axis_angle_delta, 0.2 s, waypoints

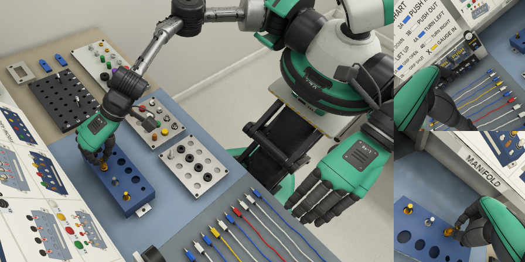R 703 -206 104, 2 0 -100, 100 0 2, 0, tips 15 38 125, 16 58 126, 7 44 66, -10 41 58, -22 41 53. L 475 182 296, 0 0 -100, -100 0 0, 96, tips 15 12 123, 21 -106 124, 4 -106 125, -13 -107 122, -28 -104 102. Base. Camera 814 157 727, -47 -37 -80, -74 66 13

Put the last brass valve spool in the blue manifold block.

right position: -0.1 -0.1 -0.4; rotation: 0.38 -0.92 -0.11 0.5; gripper: 0.0; thumb: 0.0 0.9 -0.3; index: 0.1 -0.9 -0.3; middle: 0.0 0.0 0.0; ring: 0.0 0.0 0.0; little: 0.0 0.0 0.0
left position: 0.0 0.0 0.0
base: 0.0 0.0 0.0
